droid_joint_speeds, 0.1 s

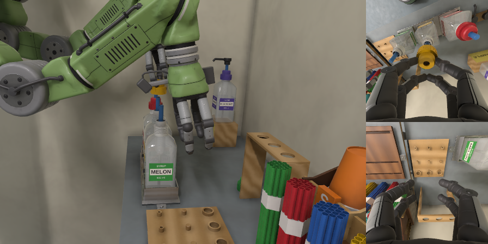R joints 24 -20 68 79 116 156 13, 460 -353 977, 20 -4 -98, 22 98 0, 49, tips 19 -32 147, 18 32 147, -18 32 146, -18 -32 147. L joints -31 0 69 64 106 165 14, 492 -57 1054, 21 -14 -97, 54 84 0, 29, tips 18 21 146, 18 -24 147, -18 -6 141, -18 6 141. Torso joints 723. Base. Camera 231 -826 1156, 38 89 -27, 92 -38 5

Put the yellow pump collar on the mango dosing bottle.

[0.00, -0.02, 0.08, -0.04, -0.04, 0.04, -0.04, 0.61, 0.000, 0.000, 0.000, 0.000, 0.000, 0.000, 0.000, 0.000, 0.000, 0.000, 0.000, 0.000, 0.03, -0.18, -0.06, 0.07, 0.67, -0.65, 0.61, 0.89, 0.000, 0.000, 0.000, 0.000, 0.000, 0.000, 0.000, 0.000, 0.000, 0.000, 0.000, 0.000, -0.014, 0.000, 0.000, 0.00]
